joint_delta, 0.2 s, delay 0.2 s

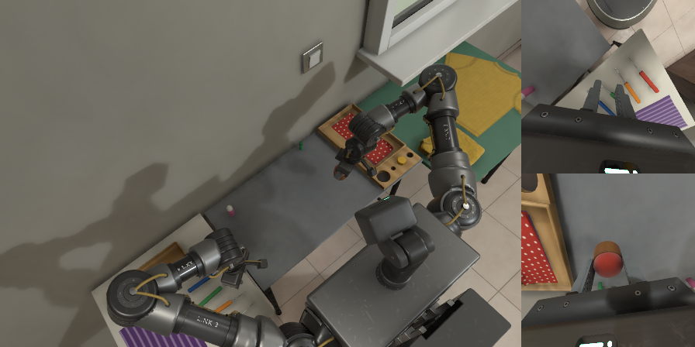R joints 103 46 -108 133 -71 -12 154, 449 -260 885, 24 9 -97, -35 94 0, 48. L joints 121 38 -119 144 -65 8 -133, 359 254 932, 0 0 -100, -59 81 0, 26. Torso joints 673. Base. Camera -7 277 2083, 46 -22 -86, -60 -79 -12

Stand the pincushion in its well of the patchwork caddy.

R526679478565480504416490 L499500500500500499500500 B500500500
